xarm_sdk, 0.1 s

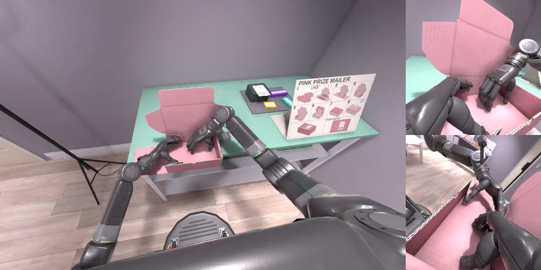R 429 -67 817, -14 2 -99, 2 100 1, 71, tips 17 3 124, 21 88 126, 5 89 124, -12 91 121, -28 92 108. L 428 34 844, 5 -83 -56, -96 11 -26, 96, tips 16 15 122, 21 -105 124, 4 -104 126, -12 -104 122, -28 -103 103. Base. Head -10 50. Camera 78 -13 1390, 61 -11 -78, -17 -98 1
right.set_servo_cartesian([429.3, -67.2, 817.1, 179.3, -7.9, 178.7])
right.set_gripper_position(631)
right.move_thumb(16.5, 2.6, 124.2)
right.move_index(21.0, 88.4, 125.6)
right.move_middle(5.0, 89.3, 123.6)
right.move_ring(-12.3, 90.9, 121.4)
right.move_little(-28.0, 92.1, 108.2)
left.set_servo_cartesian([427.6, 33.5, 844.2, -155.2, -52.1, -116.8])
left.set_gripper_position(850)
left.move_thumb(15.9, 15.0, 121.9)
left.move_index(21.2, -105.4, 124.3)
left.move_middle(4.2, -103.5, 125.9)
left.move_ring(-12.3, -103.6, 122.0)
left.move_little(-28.2, -102.6, 103.2)
base.move(0.0, 0.0, 0.0)
head.move(-10.0, 50.0)

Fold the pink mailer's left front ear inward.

right.set_servo_cartesian([426.8, -69.4, 803.2, 179.5, -8.9, 178.6])
right.set_gripper_position(596)
right.move_thumb(14.7, 6.7, 124.6)
right.move_index(21.0, 87.8, 125.6)
right.move_middle(4.4, 88.7, 124.9)
right.move_ring(-12.4, 91.0, 121.4)
right.move_little(-27.9, 92.1, 108.3)
left.set_servo_cartesian([430.5, 39.7, 844.0, -155.1, -52.0, -116.7])
left.set_gripper_position(847)
left.move_thumb(16.4, 11.4, 123.0)
left.move_index(21.1, -102.9, 125.3)
left.move_middle(4.3, -105.4, 124.9)
left.move_ring(-12.3, -102.6, 121.5)
left.move_little(-28.2, -102.3, 103.9)
base.move(0.1, 0.1, 0.0)
